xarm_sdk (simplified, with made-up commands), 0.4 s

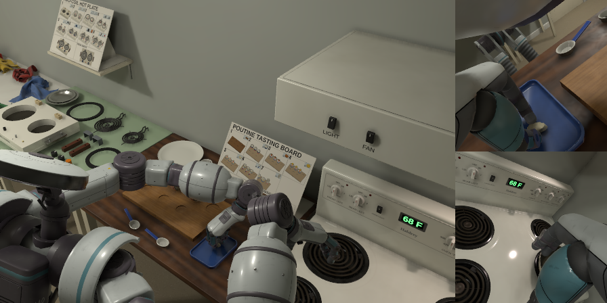R 341 -639 327, -1 0 -100, 63 -78 0, 119, tips 21 -14 152, 30 130 154, 6 130 155. L 546 -276 30, 6 10 -99, 88 -47 0, 2, tips 22 -43 153, 24 -74 154, 9 -55 86. Camera -456 -780 1248, 74 34 -58, 41 -91 -1
right.set_servo_cartesian([340.8, -638.7, 327.4, -179.9, 0.4, 38.9])
right.set_gripper_position(850)
right.move_thumb(21.3, -13.6, 151.9)
right.move_index(29.9, 129.6, 153.6)
right.move_middle(5.8, 130.3, 154.5)
left.set_servo_cartesian([546.4, -276.1, 30.0, 179.8, -6.5, 62.0])
left.set_gripper_position(11)
left.move_thumb(21.6, -42.6, 153.0)
left.move_index(24.3, -74.4, 154.5)
left.move_middle(8.7, -54.7, 85.5)

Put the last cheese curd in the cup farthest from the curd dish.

right.set_servo_cartesian([340.9, -638.6, 327.4, -179.9, 0.4, 38.9])
right.move_thumb(21.2, -13.5, 151.9)
left.set_servo_cartesian([546.4, -276.1, 34.0, 179.8, -6.5, 62.0])
left.set_gripper_position(0)
left.move_thumb(21.7, -43.9, 152.6)
left.move_index(24.5, -73.1, 154.2)
left.move_middle(8.6, -54.6, 86.0)
